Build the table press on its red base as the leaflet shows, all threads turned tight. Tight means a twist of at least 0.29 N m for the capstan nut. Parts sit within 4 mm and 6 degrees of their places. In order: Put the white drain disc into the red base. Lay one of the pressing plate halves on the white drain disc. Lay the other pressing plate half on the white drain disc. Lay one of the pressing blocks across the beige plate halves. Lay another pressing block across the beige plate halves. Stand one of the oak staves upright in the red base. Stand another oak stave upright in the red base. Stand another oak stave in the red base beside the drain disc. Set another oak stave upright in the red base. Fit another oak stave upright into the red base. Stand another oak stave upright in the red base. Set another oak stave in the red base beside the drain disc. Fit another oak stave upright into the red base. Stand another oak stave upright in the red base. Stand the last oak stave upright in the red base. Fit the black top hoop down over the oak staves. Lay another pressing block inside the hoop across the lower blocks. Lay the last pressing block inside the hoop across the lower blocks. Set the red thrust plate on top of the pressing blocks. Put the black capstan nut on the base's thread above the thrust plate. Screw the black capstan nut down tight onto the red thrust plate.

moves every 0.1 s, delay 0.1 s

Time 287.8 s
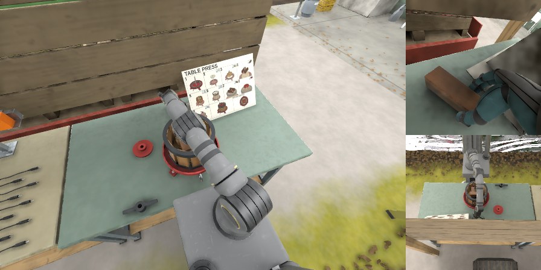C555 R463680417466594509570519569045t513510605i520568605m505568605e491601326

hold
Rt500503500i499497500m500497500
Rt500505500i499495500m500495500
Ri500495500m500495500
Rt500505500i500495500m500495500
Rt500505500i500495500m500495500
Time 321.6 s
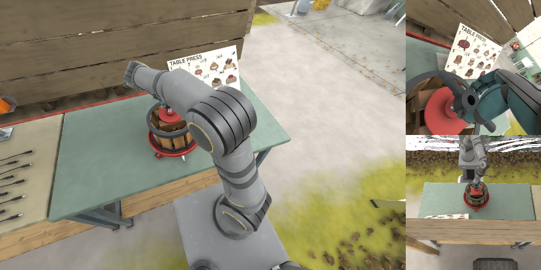C556 R465617372499600501545500589031t512515605i520558605m504558605e508551291

hold
hold
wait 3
R500498499
hold
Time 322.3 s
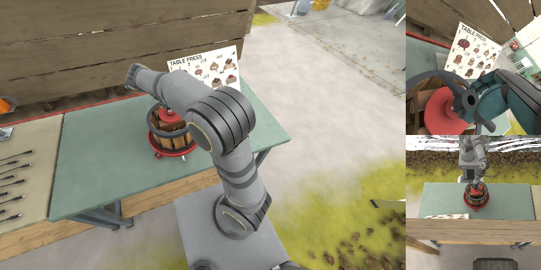C555 R466618372499600501546499589031t512515605i520558605m504558605e508551291

hold
hold
R502501501499500500500
R502503502
R502505502t501528492
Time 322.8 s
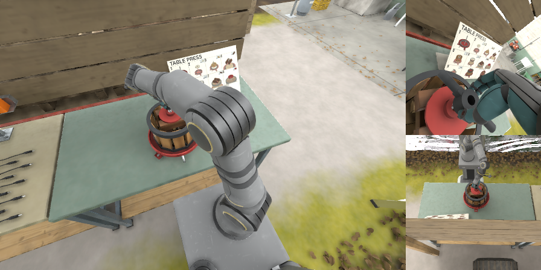C555 R465619372499600501546500589031t512515605i520558605m504558605e508551291

R502505501499500501500
R502505500
R501504500500502500500
R501503500500509500500
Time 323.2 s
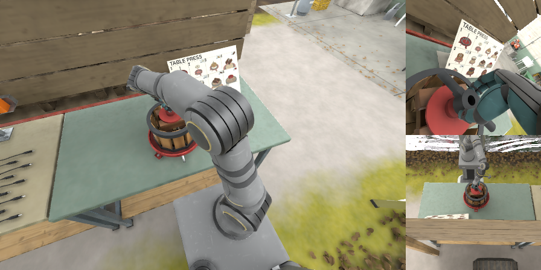C555 R466621372498600500546501589030t512515605i520558605m504558605e508551292

R502501500500516500500
R502501500500521500500
R502501500500522500500
R502501500499523500500
